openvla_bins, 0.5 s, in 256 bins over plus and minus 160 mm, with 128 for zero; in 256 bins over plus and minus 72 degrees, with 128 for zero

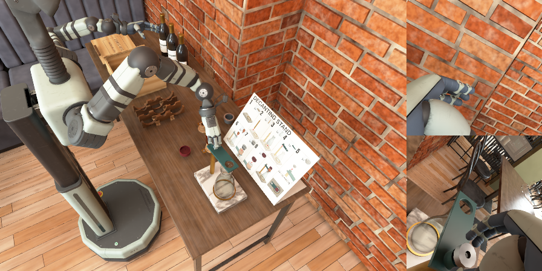R 44 21 1062, 1 63 78, 27 75 -61, 37, tips 12 14 104, 20 64 105, 6 64 105, -8 34 55. L -248 -488 1274, 81 55 -20, -57 65 -50, 81, tips 13 10 103, 18 -89 104, 3 -89 105, -11 -90 102. Base. Camera 1112, 1 -63 -78

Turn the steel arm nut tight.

128 128 128 128 128 128 84 128 132 128 128 124 128 128 123 128 128 128 128 128 128 128 128 128 128 255 128 128 128 128 128 128 128 128 128 128 128 128 128 128 128
